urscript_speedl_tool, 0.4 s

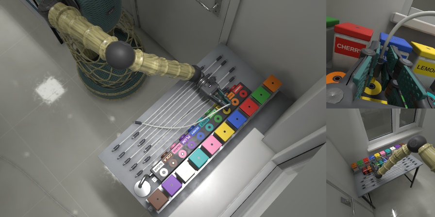R 276 1502 519, 69 1 -72, -72 0 -69, 14. Base. Camera 1630, -2 95 32, 100 2 0

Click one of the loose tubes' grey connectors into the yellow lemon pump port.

speedl(in_tool([-0.019, 0.000, 0.001, 0.00, 0.00, -0.02]), a=5)
rq_move(255)
set_base([0.000, 0.000, 0.000])
